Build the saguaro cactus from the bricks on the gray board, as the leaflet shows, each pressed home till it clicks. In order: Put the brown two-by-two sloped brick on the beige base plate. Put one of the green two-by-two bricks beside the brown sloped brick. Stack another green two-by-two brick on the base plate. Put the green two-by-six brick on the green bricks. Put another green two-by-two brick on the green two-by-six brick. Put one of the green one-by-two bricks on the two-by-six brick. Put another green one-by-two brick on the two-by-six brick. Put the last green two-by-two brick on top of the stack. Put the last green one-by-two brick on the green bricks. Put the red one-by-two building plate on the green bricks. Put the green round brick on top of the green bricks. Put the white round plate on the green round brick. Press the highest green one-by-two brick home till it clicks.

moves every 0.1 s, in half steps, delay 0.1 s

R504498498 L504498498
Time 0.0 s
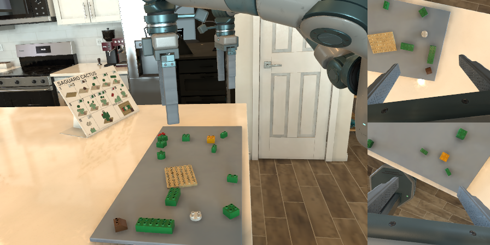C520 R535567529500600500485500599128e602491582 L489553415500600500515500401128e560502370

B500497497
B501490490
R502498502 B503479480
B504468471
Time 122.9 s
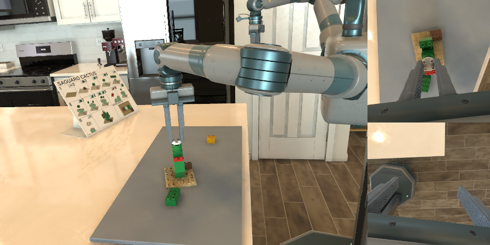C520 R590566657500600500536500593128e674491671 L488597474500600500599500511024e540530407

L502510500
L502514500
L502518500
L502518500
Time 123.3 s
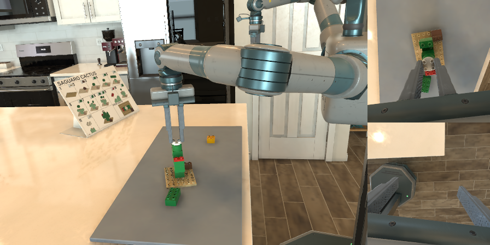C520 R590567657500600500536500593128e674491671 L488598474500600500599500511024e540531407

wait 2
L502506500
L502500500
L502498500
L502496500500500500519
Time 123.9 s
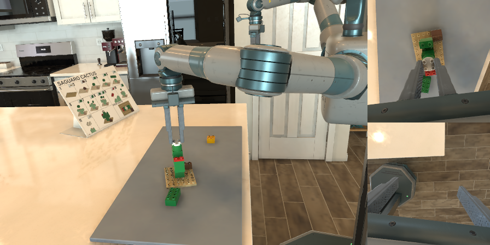C520 R590567657500600500536500593128e674491671 L488598474500600500599500511024e540531407

hold
hold
hold
L504494499
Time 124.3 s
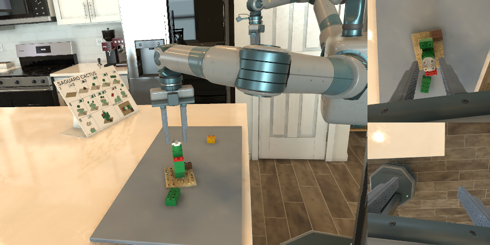C520 R590566657500600500536500593128e674491671 L488598475500600500599500511043e540531407

L502482500
L501466496
L504444485
L507430473e515476492
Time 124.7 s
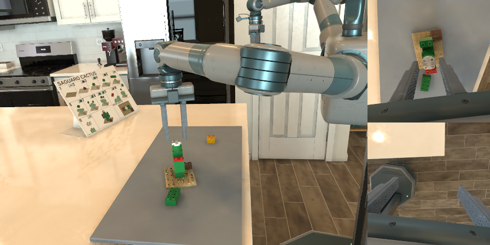C520 R590567657500600500536500593128e674491671 L488593474500600500599500511043e540530407

L507432461
L507442457
L505464461
L504480471
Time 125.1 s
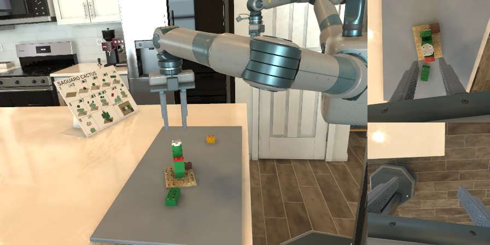C520 R590566657500600500536500593128e674491671 L488583468500600500599500511043e544527404

L504492483
hold
hold
hold
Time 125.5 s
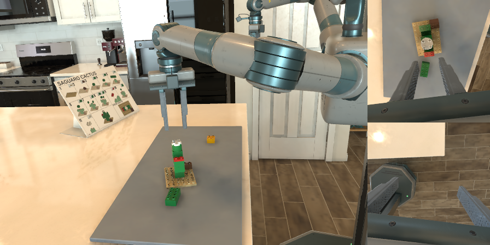C520 R590566657500600500536500593128e674491671 L489583466500600500599500511043e545527403

L502506512500500500506
L499514526
L496528549502500500500
L494538565
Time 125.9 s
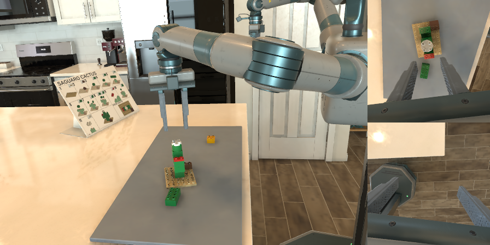C520 R590566657500600500536500593128e674491671 L488585469500600500599500511049e543527404

L493550573504500499500
L495556569504500501500e467506539
L497558557504500501500e474508530
L499552540504500501500
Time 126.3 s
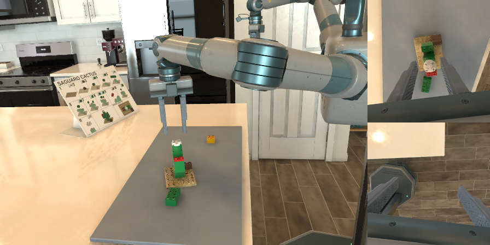C520 R590567657500600500536500593128e674491671 L487594480500600502599500511049e538528411

L501542524504500501500
L500530512
L501518506
hold
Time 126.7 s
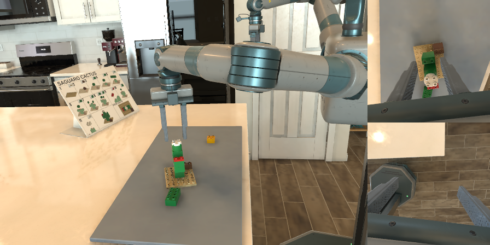C520 R590567657500600500536500593128e674491671 L487600484500600503599500511049e536530412

hold
hold
L502512500
L502526500
L502534500
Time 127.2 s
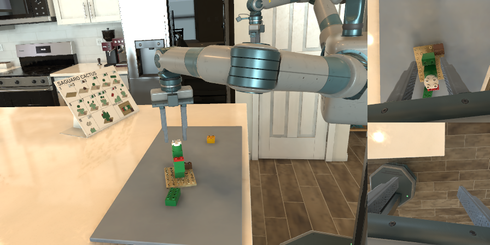C520 R590567657500600500536500593128e674491671 L487601484500600503599500511049e536531412

L502532500
L502522500
L502514500
hold
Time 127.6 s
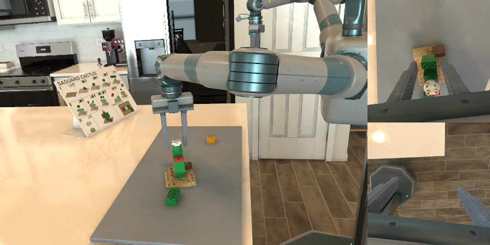C520 R590567657500600500536500593128e674491671 L487606484500600503599500511049e535533412

hold
hold
L502500500500500500460
L502500500500500500460
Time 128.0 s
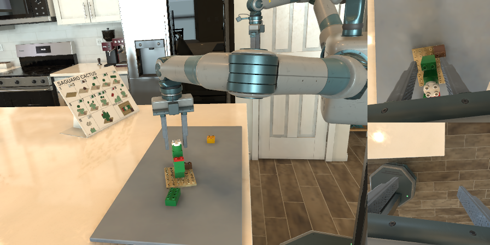C520 R590567657500600500536500593128e674491671 L487607484500600503599500511049e535533412

L502498500500500500460
L502498500500500500490
L502498498500500500490
L502500498500500500490
L502502498498500500500
hold
L502504498494500499500
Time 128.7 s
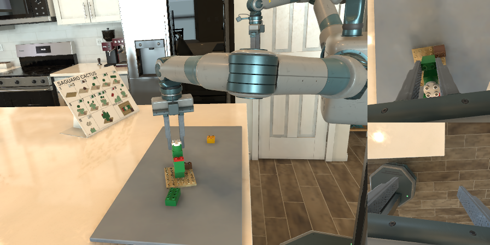C520 R590566657500600500536500593128e674491671 L487607484500600503599500511030e535533412

L502506498494500499500
L502506498494500499500
hold
hold
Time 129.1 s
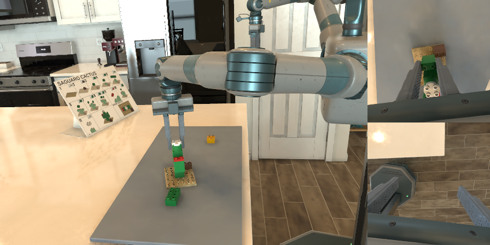C520 R590567657500600500536500593128e674491671 L487607484500600500599500511030e534533414

hold
L504502498
L504500498498500500519
L502498498
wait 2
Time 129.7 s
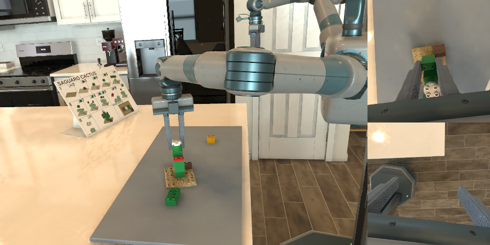C520 R590567657500600500536500593128e674491671 L487607484500600500599500511030e534532414

hold
L504498499
L504496499
L504480499
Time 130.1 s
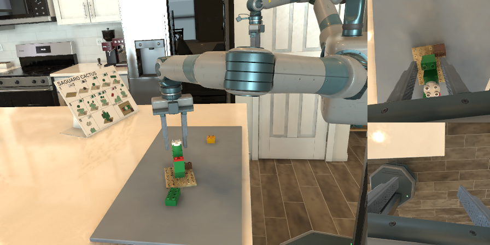C520 R590566657500600500536500593128e674491671 L487607484500600499599500511049e534532414

L502458498e503478506
L502430486
L506410469
L509404444
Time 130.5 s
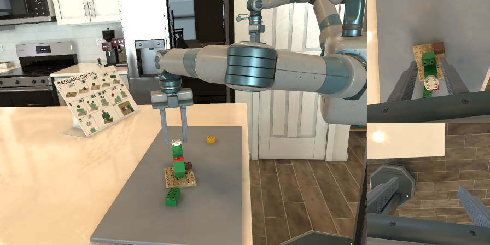C520 R590567657500600500536500593128e674491671 L487598482500600499599500511049e536529413

L511412426
L510430420
L511450428502500498500
L509472444
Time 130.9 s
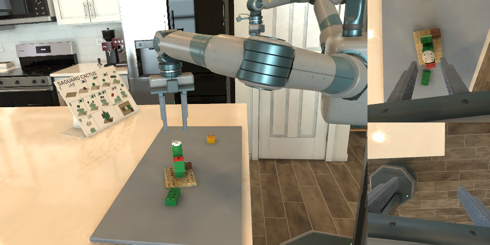C520 R590566657500600500536500593128e674491671 L488586470500600500599500511049e542527405

L505488461
L503496479
L503498490
hold
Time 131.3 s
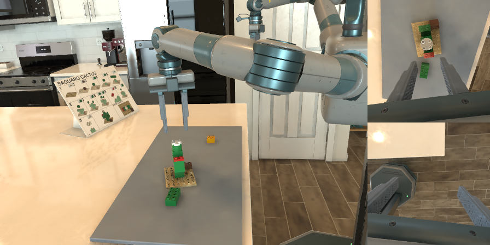C520 R590566657500600500536500593128e674491671 L489584466501600500599499511049e544528402

hold
hold
L502510514498500500479
L500522528e484492520
L499538542
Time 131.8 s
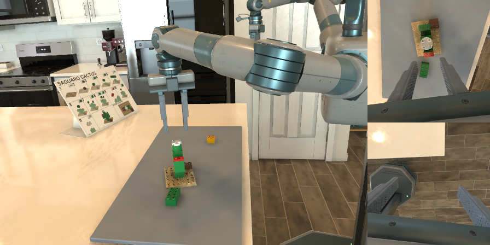C520 R590566657500600500536500593128e674491671 L489585466501600500599499511028e544528404

L498544547500500502500
L499540538
L499530526500500502500
L502518514
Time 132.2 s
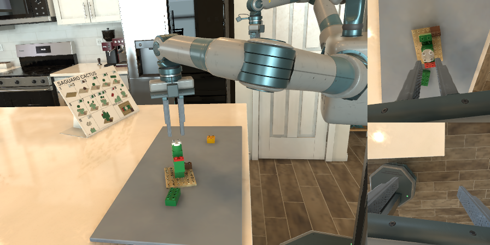C520 R590567657500600500536500593128e674491671 L488592473500600499599500511028e540528407

hold
hold
hold
L500506498
L500514498
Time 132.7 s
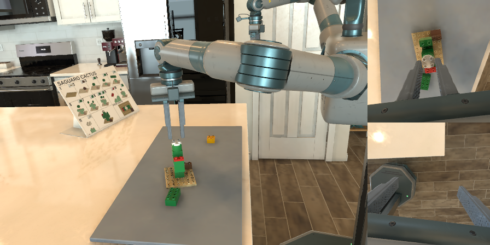C520 R590566657500600500536500593128e674491671 L488594475500600499599500511028e540529407

L500518498
L502516500
L502512500
L504508499
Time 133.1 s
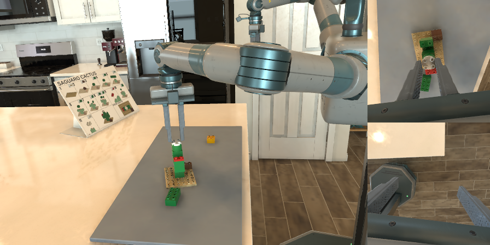C520 R590566657500600500536500593128e674491671 L488597474500600499599500511028e540530407

hold
hold
hold
L502498500500500500472
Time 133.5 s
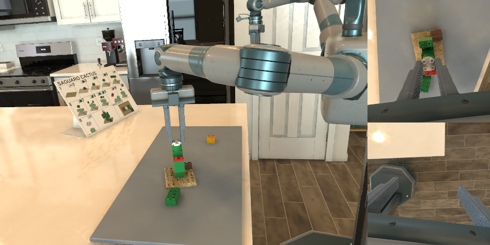C520 R590566657500600500536500593128e674491671 L488598474500600499599500511028e540530407

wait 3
L502500500
L502502500
L502504498
L502506498
L502508498502500500500
L501512496
